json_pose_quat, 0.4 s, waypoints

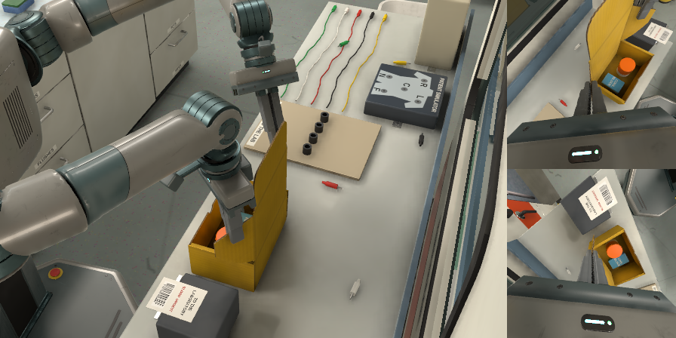R 656 -136 188, 9 6 -99, -67 74 -2, 2. L 679 113 186, 34 -46 -82, -82 -58 -1, 5. Base. Camera 849 -760 956, -18 71 -69, 97 25 0
{"right": {"position": [0.656, -0.136, 0.188], "rotation": [0.055, -0.360, 0.931, 0.010], "gripper": 0.002}, "left": {"position": [0.679, 0.113, 0.186], "rotation": [0.134, 0.847, -0.439, 0.269], "gripper": 0.005}, "base": [0.000, 0.000, 0.000]}

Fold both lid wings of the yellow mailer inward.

{"right": {"position": [0.648, -0.117, 0.188], "rotation": [0.048, -0.095, 0.994, 0.002], "gripper": 0.004}, "left": {"position": [0.663, 0.089, 0.187], "rotation": [0.075, 0.922, -0.243, 0.292], "gripper": 0.017}}
